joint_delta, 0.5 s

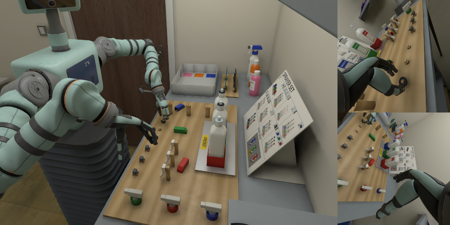R joints 27 70 5 122 112 -100 10, 430 -321 271, 28 -20 -94, 57 82 -1, 81, tips 13 -10 103, 20 89 104, 6 90 105. L joints 42 75 -65 135 55 -52 51, 344 177 50, 0 0 -100, -71 71 0, 36, tips 13 -15 104, 20 -64 105, 6 -63 105. Torso joints 318. Base. Camera 635 -724 647, -24 82 -52, 97 24 -5

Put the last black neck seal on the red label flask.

Rt500500500i500500500 L471473492470458516490501t500500500i500500500m500500500
